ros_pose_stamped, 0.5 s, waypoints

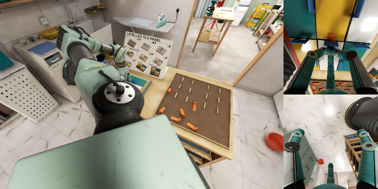R 345 -476 268, 0 0 -100, 0 100 0, 142, tips 0 -82 147, 71 41 147, -71 41 147. L 132 697 55, 6 -6 -100, 20 98 -5, 2, tips 0 9 145, 6 -1 144, -10 -6 146. Base. Head 71 50. Camera 48 74 641, 21 61 -76, 95 -33 0
right_pose: {position: {x: 0.3446, y: -0.4759, z: 0.2675}, orientation: {x: 0.000, y: -1.000, z: 0.000, w: 0.001}}
right_gripper: {position: 0.1421}
right_thumb: {thumb_x: 0.0000, thumb_y: -0.0818, thumb_z: 0.1467}
right_index: {index_x: 0.0707, index_y: 0.0408, index_z: 0.1467}
right_middle: {middle_x: -0.0707, middle_y: 0.0408, middle_z: 0.1467}
left_pose: {position: {x: 0.1320, y: 0.6965, z: 0.0549}, orientation: {x: 0.101, y: 0.994, z: -0.026, w: 0.031}}
left_gripper: {position: 0.0019}
left_thumb: {thumb_x: 0.0000, thumb_y: 0.0086, thumb_z: 0.1449}
left_index: {index_x: 0.0063, index_y: -0.0011, index_z: 0.1443}
left_middle: {middle_x: -0.0103, middle_y: -0.0058, middle_z: 0.1463}
base: {forward: 0.0000, left: 0.0000, turn_left: 0.000}
head: {pan: 1.239, tilt: 0.870}

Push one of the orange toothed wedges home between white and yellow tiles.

right_pose: {position: {x: 0.3446, y: -0.4762, z: 0.2674}, orientation: {x: 0.000, y: -1.000, z: 0.000, w: 0.000}}
left_pose: {position: {x: 0.1304, y: 0.6981, z: 0.0580}, orientation: {x: 0.143, y: 0.990, z: -0.003, w: 0.002}}
left_gripper: {position: 0.0098}
left_thumb: {thumb_x: 0.0000, thumb_y: 0.0136, thumb_z: 0.1453}
left_index: {index_x: 0.0104, index_y: -0.0038, index_z: 0.1448}
left_middle: {middle_x: -0.0142, middle_y: -0.0081, middle_z: 0.1470}
base: {forward: -0.0002, left: 0.0001, turn_left: 0.000}
head: {pan: 1.238, tilt: 0.870}
